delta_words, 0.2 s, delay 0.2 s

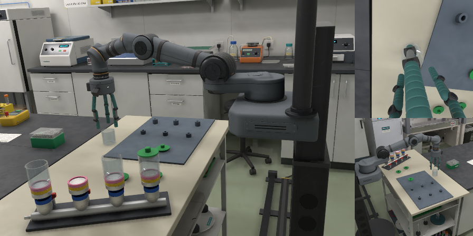R -330 467 1406, 0 100 -1, 80 0 60, 71. Base. Camera 564, -2 31 95, 100 6 0

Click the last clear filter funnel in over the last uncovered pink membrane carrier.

R left 2 down 8 away 1 tipleft 1 B500500500
